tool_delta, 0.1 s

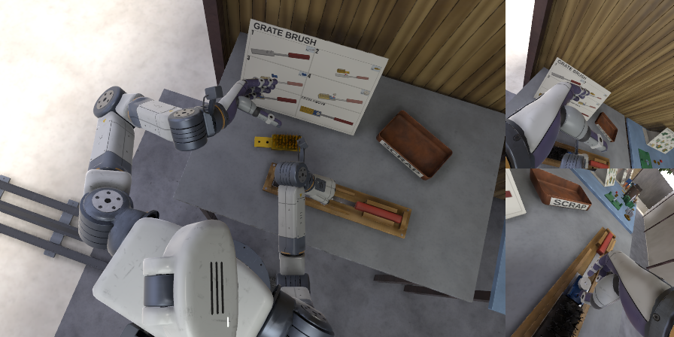R 218 1245 259, 0 100 1, 98 0 -18, 21, tips 15 22 124, 15 72 125, 6 43 74, -10 40 66, -22 39 60. L 55 849 381, 94 35 -4, 6 -27 -96, 96, tips 15 12 123, 21 -106 124, 4 -106 125, -13 -107 122, -28 -104 102. Base. Camera 1300, 1 97 26, 100 -1 0

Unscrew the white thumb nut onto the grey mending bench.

R500500505500499504499t500500500i500500500m500500500r500500500l500500500 L500501501
